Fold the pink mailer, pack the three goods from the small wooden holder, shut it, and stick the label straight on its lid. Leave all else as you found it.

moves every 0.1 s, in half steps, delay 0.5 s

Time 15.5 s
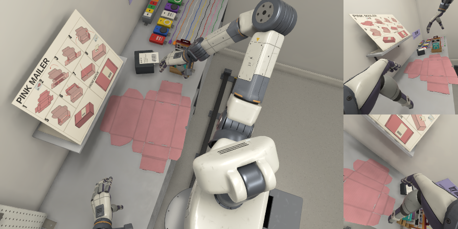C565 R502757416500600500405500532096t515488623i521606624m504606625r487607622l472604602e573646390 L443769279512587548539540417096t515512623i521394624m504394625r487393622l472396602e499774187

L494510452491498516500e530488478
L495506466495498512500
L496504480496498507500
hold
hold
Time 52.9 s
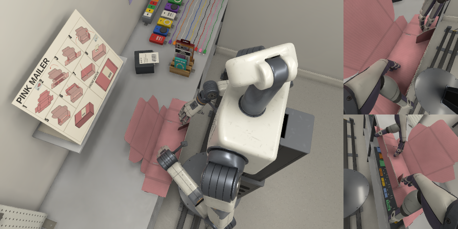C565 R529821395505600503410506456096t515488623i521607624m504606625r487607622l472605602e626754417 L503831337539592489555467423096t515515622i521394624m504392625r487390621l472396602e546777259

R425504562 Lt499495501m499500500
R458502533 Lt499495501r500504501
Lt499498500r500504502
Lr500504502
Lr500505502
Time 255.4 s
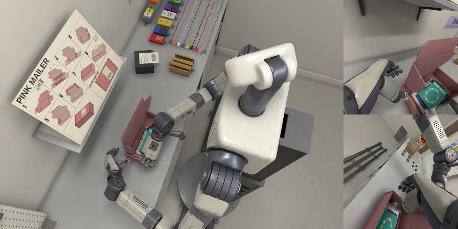C565 R479811339482598501463494407042t516518624i521576625m504576625r487576622l473578609e558777411 L443807334539571558583500444056t515489624i521418625m504418625r487417622l472415609e509768243

R531496620482536481500t500498500i500502500m500502500e571464559 L584504467486532525500t501489498i500507499m500504499r500503500l500503500
R521496619480534480500l500501500e562460554 L572504494486532525500t500499500i500501500m500501500
R517496618479534482500t500498500i500502500m500502500r500501500l500501500e553458552 L558504519489534525500t500496500i500503500m500503500l500502500
R514496621479534482500e546454551 L547504544489534525500t499507502i500498501m500501501r500501500
R515498622477534480500t500498500m500502500r500502500l500501500e544456547 L541506557490534526500t499504501m500499500
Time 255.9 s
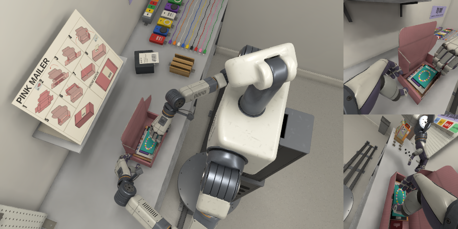C565 R491809365498600492436492424051t515514624i521580625m504580625r487581622l473583609e577772427 L460807323536584541569506427041t515480624i521424625m504423625r488423622l473421609e517761230

R514496621477534480500i500501500l500501500 L540504564490532526500i500499500m500501500
R511496618477534480500l500501500 L538504563490532526500t500501500m500501500r500501500l500501500
R493496605478532483500t500499500 L538502563492532525500
R474498594478534486500 L538504563490534526500i500501500m500501500
R441500573475534489500 L537504564492534525500
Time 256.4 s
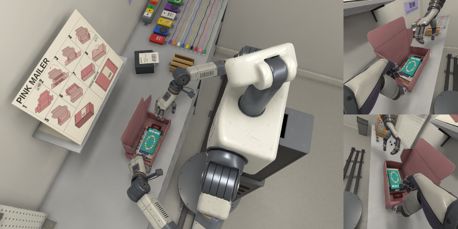C565 R496808392508596474416492446056t515512624i521582625m504582625r487582622l473585609e590762439 L473809327526593524545510411037t515478625i521427625m504426625r488426622l473423609e519760228

R416502560475536492500 L537506567493534526500
R395502547474534493500 L533506571495536524500
R391502543476534495500 L531508574496536523500
R389500536474534493500 L526508583499538520500e475526577
R393502526473534495500t500501500m500499500 L523510589501538517500
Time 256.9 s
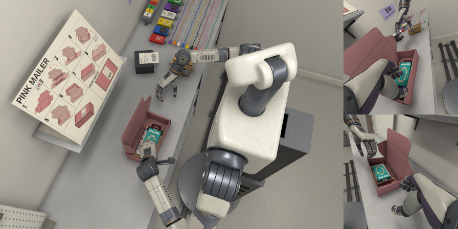C565 R493807416510588453404496472058t515510624i521583625m504583625r487583622l472586609e591757444 L482810341510599512518510402037t515479625i521427625m504427625r488426622l473424609e515767239

R409502489474526496500 L521510595504540517500
R430504455477516499500 L518510595504540517500
R458502439483508501500 L516510594504540517500
R475500446487504502500 L518510595502540515500
R489500467493500502500 L518510595502538515500
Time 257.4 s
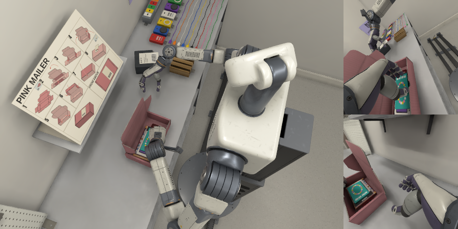C565 R467806424499575434400498500058t515510624i521583625m504583625r487583622l473586609e571764440 L488812360495600509486508401037t515479625i521428625m504427625r488426622l473424609e510773255

R496500483 L519512594502538515500
R498502496498500499500 L514524576504530514500
L509536553503522508500
L506542527502512504500
L502538510
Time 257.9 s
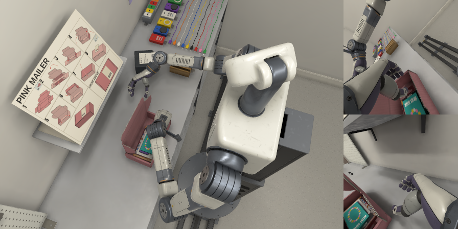C565 R456806414494565424400499508057t515511624i521583625m504582625r487583622l473586609e563768433 L492814382486598514455506411037t515479625i521428625m504427625r488426622l473424609e500774276

L500534500
L500538497500500500500
L498538499
L496534499t503498501
Lt504497501
